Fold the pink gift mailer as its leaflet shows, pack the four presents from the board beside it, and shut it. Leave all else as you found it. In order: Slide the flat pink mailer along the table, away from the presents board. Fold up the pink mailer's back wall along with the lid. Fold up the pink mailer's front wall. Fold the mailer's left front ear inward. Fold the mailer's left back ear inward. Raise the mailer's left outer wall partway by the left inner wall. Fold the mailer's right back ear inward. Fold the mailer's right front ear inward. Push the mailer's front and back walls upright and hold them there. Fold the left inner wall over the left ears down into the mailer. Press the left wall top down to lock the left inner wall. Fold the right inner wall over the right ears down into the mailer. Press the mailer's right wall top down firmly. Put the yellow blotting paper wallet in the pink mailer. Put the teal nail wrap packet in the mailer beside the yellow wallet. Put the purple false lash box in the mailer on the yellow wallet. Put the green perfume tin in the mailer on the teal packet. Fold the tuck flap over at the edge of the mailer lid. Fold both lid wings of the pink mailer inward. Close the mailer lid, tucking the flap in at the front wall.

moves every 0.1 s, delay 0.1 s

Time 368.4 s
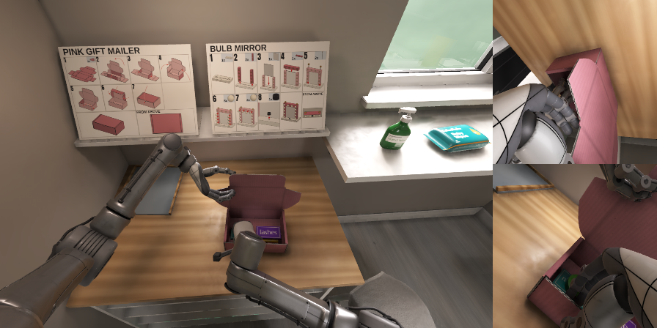C545 R495688335500600500490500599023t515531635i525571636m507571636r489571632e570644260 L487645370599514510505420560050t513482634i525416635m507416635r489415631e409621297 E502545

hold
hold
Rt501505500i500496500m500496500r500496500
Rt501506500i500494500m500494500r500494500
Rt501506500i500494500m500494500r500494500
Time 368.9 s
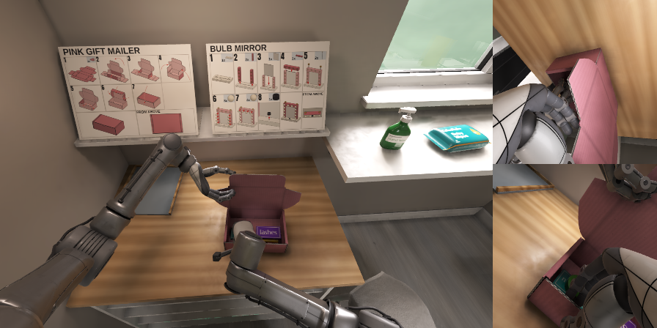C545 R495688335500600500490500599019t516533635i525569636m507569636r489569632e570644260 L487645370599514510505420560050t513482634i525416635m507416635r489415631e410621297 E502545

Rt501505500i500494500m500494500r500494500
Rt501505500i500494500m500494500r500494500
Rt501505500i500494500m500494500r500494500
Rt501505500i500493500m500494500r500494499
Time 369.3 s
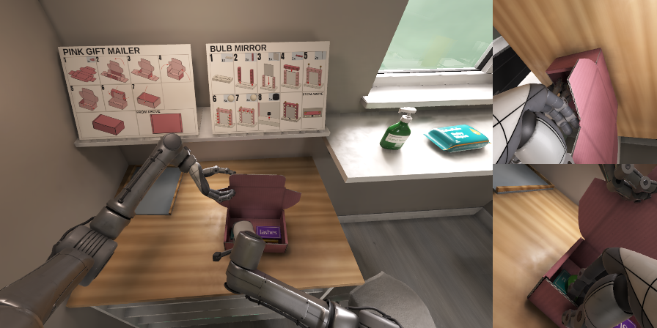C545 R495688335500600500490500599005t517540635i525561636m507561636r489561632e570644260 L487645370599514510505420560050t513482634i525416635m507416635r489415631e410621297 E502545

Rt500502499i499498499m500499499r500494499
Rt501508497i499496498m500499499
Rt501514494i498493496m500498498
Rt502517494i498491496m500497498
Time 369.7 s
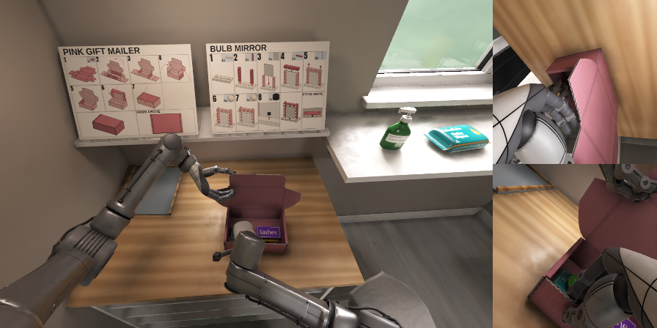C545 R495688335500600500490500599000t517542634i525559636m507558635r489555631e570644260 L487645370599514510505420560050t513482634i525416635m507416635r489415631e410621297 E502545

Rt501516494i498490496m500496498r500498499
Rt501515495 L501500497508500500500
R501499499t501515494 L501502495522498500500
Rt501515494 L501504492532497500500
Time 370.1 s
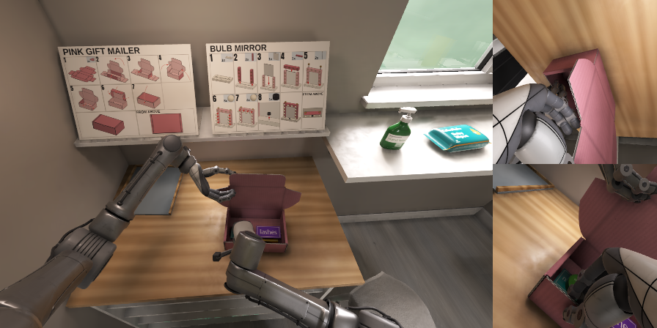C545 R495688335500600500490500599000t517543634i525559635m507557635r489555631e570644259 L487645370599513511505416553050t513482634i525416635m507416635r489415631e409622296 E502545

Rt501515494 L501503488536497499500
Rt501514495 L501503487537497499500
Rt500514495 L500506488537497499500
Rt500514495m499496498 L500511489536498498500t500499500
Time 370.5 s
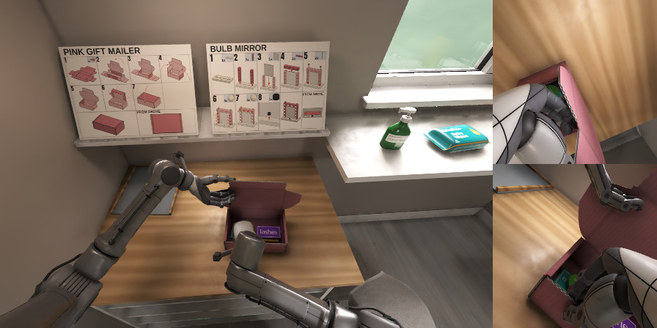C545 R495688335500600500490500599000t517544634i525559635m507557635r489555631e571644260 L487647367598504519503400506051t513483634i523416635m507416635r489415631e404631279 E502545

Rt500514495 L501516490535499498500
Rt500514495 L501521492527498499500t500498500i503497501
Rt500514495 L501526493512497499500i503494501
Rt500514495 L501528495497496498500t501495500i503494501
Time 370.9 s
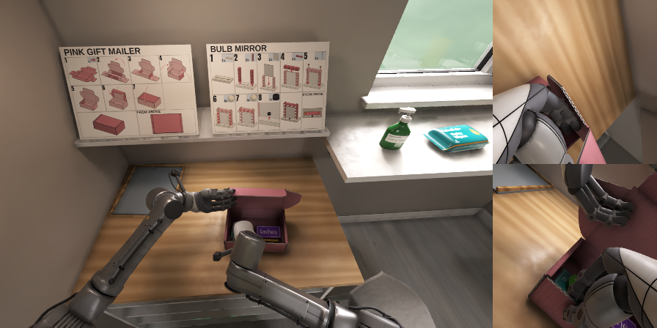C545 R495688336500600500490500599000t517544634i525559635m506557635r489555631e571644261 L487653363598494520501406465052t513486634i524420635m507416635r489415631e406639262 E502545

Rt500514495 L501528497485495498500i502495500
Rt500514495 L501522498483496499500t501491500i500504500m500501500r500503500
Rt500514494r500498499 L501511499490498500500t501485499i498510499m500503499r500507500
Rt500514494 Lt502479497i498513498m500505499
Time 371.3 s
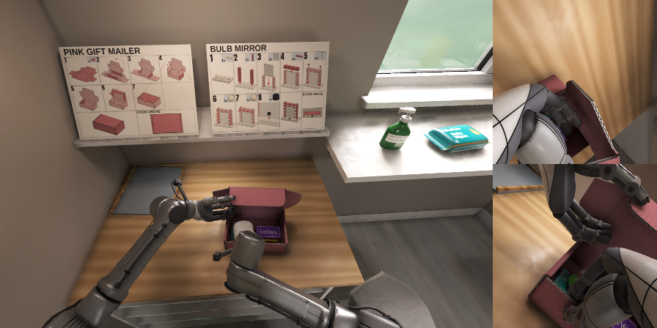C545 R495688336500600500490500599000t517543634i525559635m506557635r489555631e570644260 L487662362596495527500402481055t512488634i526417636m507416635r489417632e409641259 E502545

Rt500514494 L501501499499500501500t501480497
Rt499514495 Lt500498500i500492501m500497501r500495500
Rt499514495 Lt499503501m500496501
Rt499514495 Lt499504501
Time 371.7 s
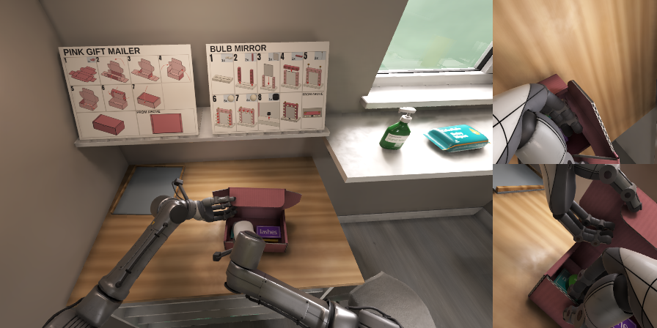C545 R495688335500600500490500599000t517543634i525559635m506557635r489555631e570644260 L487663362596496527501402482044t513481634i524422635m507419635r489419632e409641259 E502545

Rt499514495
Rt500507498i499495498m500498499r500499500 L500494499505501501500t500499500i500497500m500497500r500497500
Rt500501500i500501500m500500501r500500501 L499482499514503501500t500502500i500494500m500494500r500494500
R501498499t500499500m500501500r500501500 L494472498519504503500t499504500i500494500m500493500r500493500
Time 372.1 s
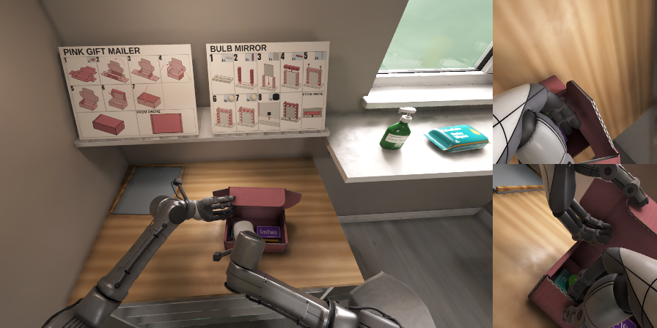C545 R495688335500600500490500599000t517543634i525559635m506557635r489555631e570644260 L487661362597495525501403477055t512486634i525415636m507415635r489415632e409641259 E502545

Ri500501500 L488468496518504506500t499504499
R500498499t500500499i500501500m500501499r500502499 L484467494515504511500
R500498499t500499500m500502500 L482466493513504518500t500500499
Rt499495500i500505500m500506500r500506500 L484466494514503522500t500499500
